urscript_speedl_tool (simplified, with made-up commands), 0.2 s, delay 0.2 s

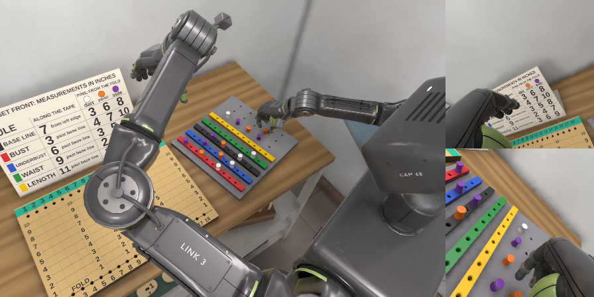R 211 917 767, 0 100 0, -74 0 68, 13, tips 15 27 124, 15 67 125, 6 43 74, -10 40 66, -21 39 59. L -92 558 582, 0 100 0, 74 0 -67, 96, tips 15 12 123, 21 -106 124, 4 -106 125, -13 -107 122, -28 -104 102. Base. Camera 988, 6 81 59, 100 -7 0

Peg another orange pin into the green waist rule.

right: speedl(in_tool([-0.010, 0.004, 0.080, 0.00, 0.00, 0.00]), a=5)
right: rq_move(219)
right: set_thumb([0.000, 0.000, 0.000])
right: set_index([0.000, 0.000, 0.000])
right: set_middle([0.000, 0.000, 0.000])
right: set_ring([0.000, 0.000, 0.000])
right: set_little([0.000, 0.000, 0.000])
left: speedl(in_tool([0.000, 0.000, 0.000, 0.00, 0.00, 0.00]), a=5)
left: rq_move(0)
left: set_thumb([0.000, 0.000, 0.000])
left: set_index([0.000, 0.000, 0.000])
left: set_middle([0.000, 0.000, 0.000])
left: set_ring([0.000, 0.000, 0.000])
left: set_little([0.000, 0.000, 0.000])
set_base([0.000, 0.000, 0.00])
